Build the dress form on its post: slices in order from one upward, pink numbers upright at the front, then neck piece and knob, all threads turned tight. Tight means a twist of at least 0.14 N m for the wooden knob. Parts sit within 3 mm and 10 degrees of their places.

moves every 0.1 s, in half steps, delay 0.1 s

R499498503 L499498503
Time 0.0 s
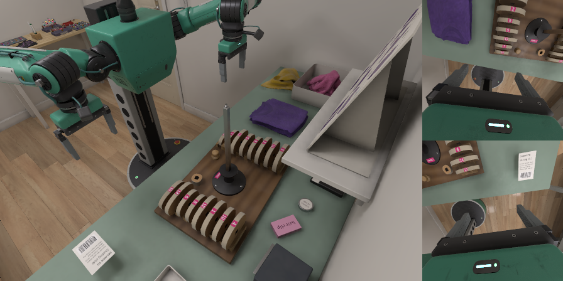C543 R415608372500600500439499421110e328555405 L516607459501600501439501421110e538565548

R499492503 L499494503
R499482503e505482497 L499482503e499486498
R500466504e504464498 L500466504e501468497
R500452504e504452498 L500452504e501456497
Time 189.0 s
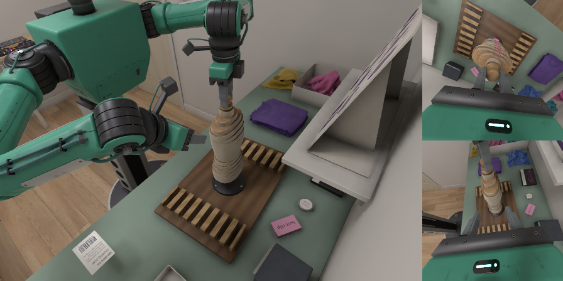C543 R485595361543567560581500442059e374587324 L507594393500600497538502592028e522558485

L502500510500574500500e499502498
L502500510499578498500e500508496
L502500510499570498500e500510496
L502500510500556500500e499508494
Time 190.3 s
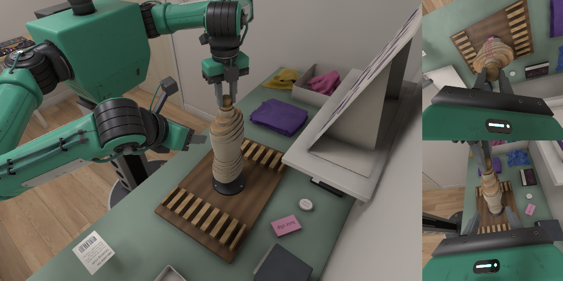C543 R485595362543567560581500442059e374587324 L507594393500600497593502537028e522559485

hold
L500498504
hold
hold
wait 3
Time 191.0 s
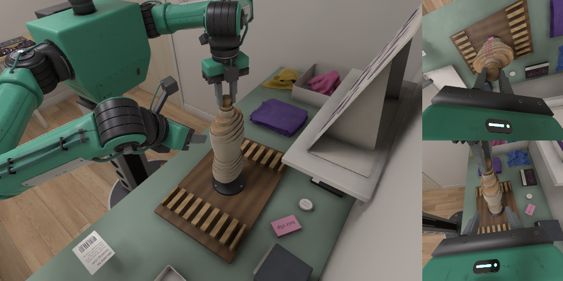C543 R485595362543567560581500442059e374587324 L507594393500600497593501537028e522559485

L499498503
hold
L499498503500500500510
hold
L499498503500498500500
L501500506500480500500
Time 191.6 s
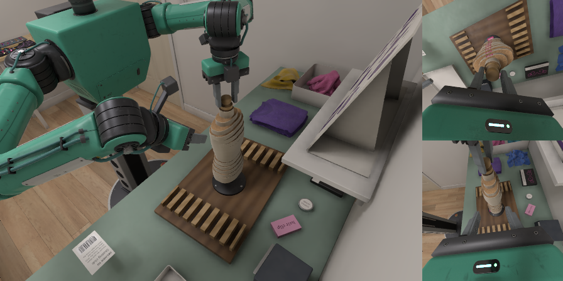C543 R485595362543568560581500442059e374587324 L507594393500600497593501538038e522559484

L503500512500456500500
L503500512501430502500
L501498506501410502500e499492503
L500500504501412502500
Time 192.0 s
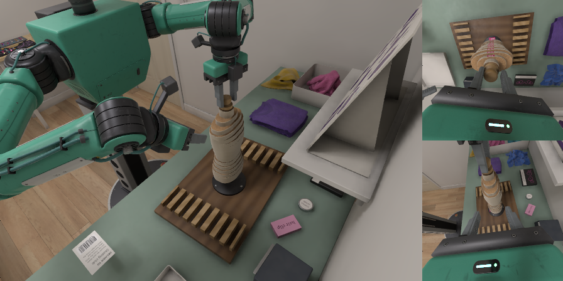C543 R485595362543568560581500442059e374587324 L508594394499600497572502569039e522560485

L499500503500428500500
L499500503500456500500
hold
hold
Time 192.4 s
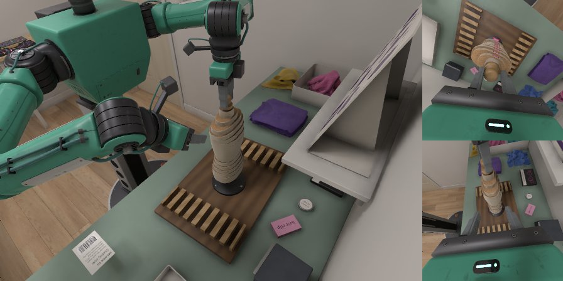C543 R485595362543567560581500442059e373587324 L508595394500600497536503593038e522558486

L500498504500500500480
hold
L502500508502500499500
hold
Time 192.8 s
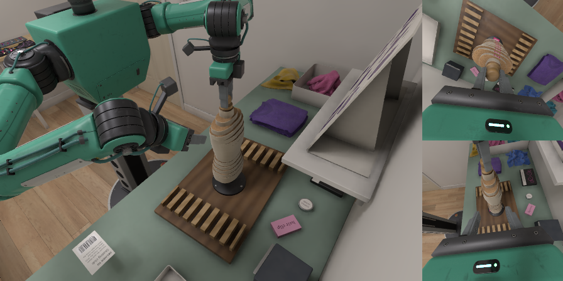C543 R485595361543567560581500442059e373587324 L507594393500600497536503593029e522558485

L502502510500502500500
L502502508500518500500
L502502510502540499500
L502502510500564500500e499504494
L502502510499578498500
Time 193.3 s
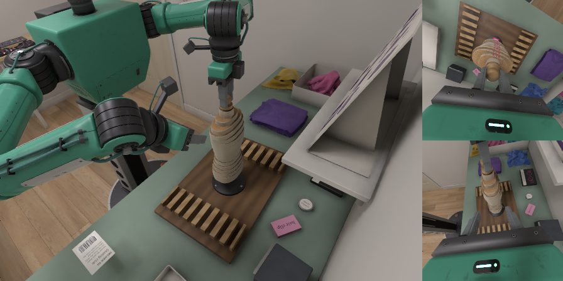C543 R485595361543567560581500442059e374587324 L507594393500600497548503588028e522559485

L502502510499576498500
L502502510502564499500
L502502510502548499500
L502502510502536499500
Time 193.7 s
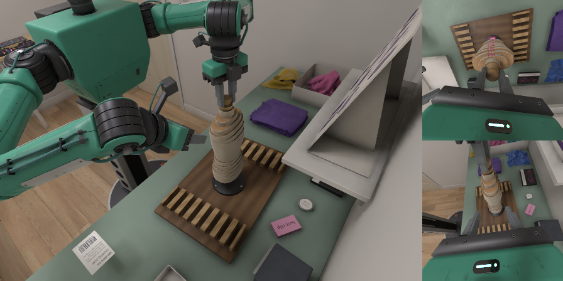C543 R485595361543567560581500442059e374587324 L507594393500600497585502553028e522560485

L503502512502522499500
hold
hold
hold
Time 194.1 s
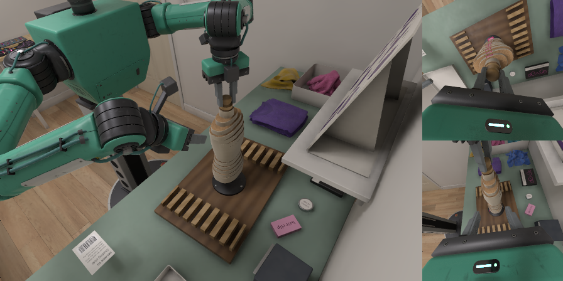C543 R485595361543567560581500442059e374587324 L507594393499600497593502538028e522560485

L501498506500500500500
hold
hold
L501498506
L500498504
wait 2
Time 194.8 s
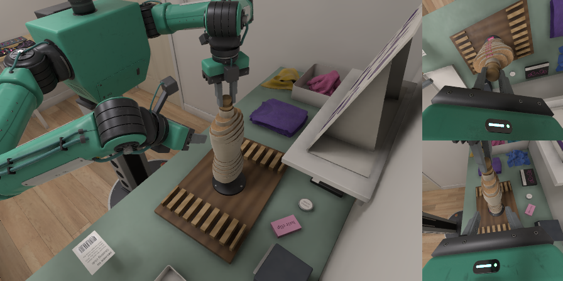C543 R485595362543567560581500442059e374587324 L507594393499600497593502538028e522560485

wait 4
L499498503
L499498503500500500510
hold
hold
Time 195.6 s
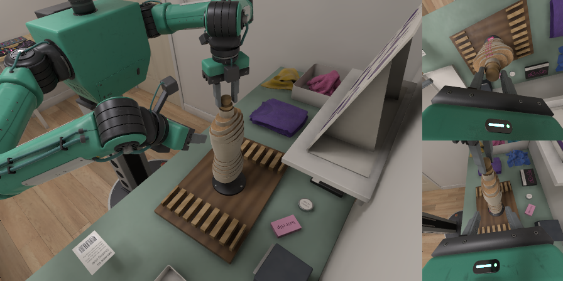C543 R485595362543568560581500442059e374587324 L507594393499600497593502538038e522560484

L501500506500482500500
L502500510500458500500
L502500510500432500500
L501500506501412502500e499496498
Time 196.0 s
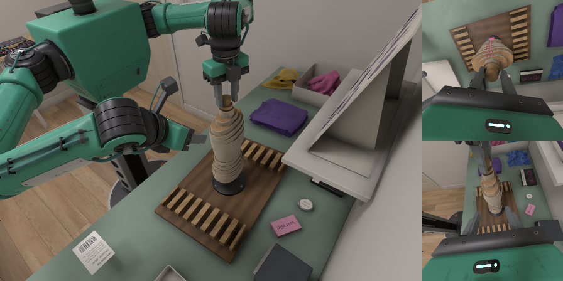C543 R485595362543567560581500442059e373587324 L508595394500600497583502556038e522560485

L500498504501414502500
L502498504500426500500
L500500504500454500500
L500500504500480500500
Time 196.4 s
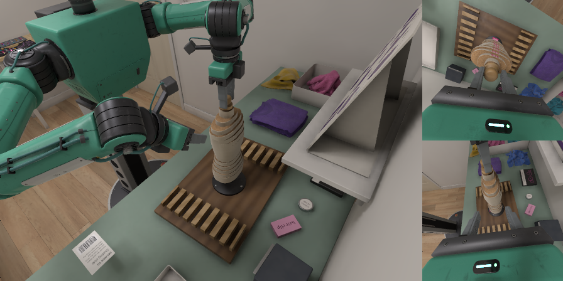C543 R485595362543567560581500442059e373587324 L508595394500600497539503592038e522560485

hold
L500500504500500500480
hold
hold
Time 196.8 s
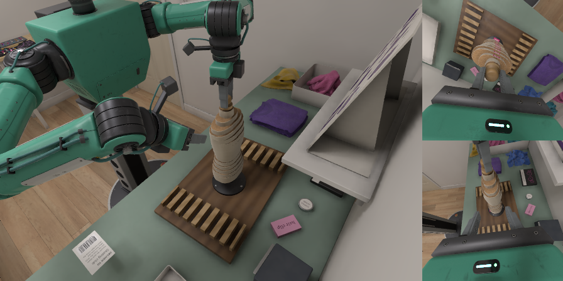C543 R485595361543567560581500442059e373587324 L507594393499600497535503593029e522560485

hold
hold
L502502508500516500500
L502502508500538500500e498500496
